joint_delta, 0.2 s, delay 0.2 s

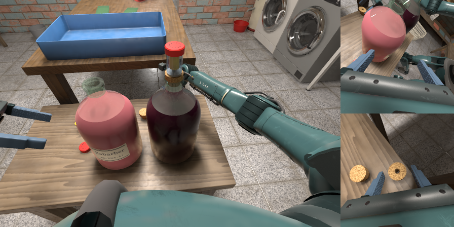R joints 55 20 -50 44 -103 52 -50, 677 -156 642, 41 49 -77, 80 -60 5, 67. L joints 33 49 -18 108 -72 88 -30, 414 176 862, -4 -80 -59, -94 -18 30, 110. Torso joints 237. Base. Camera 104 -25 1164, 64 -21 -74, -32 -95 0

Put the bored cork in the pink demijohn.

R507484502468505495481454 B500500500
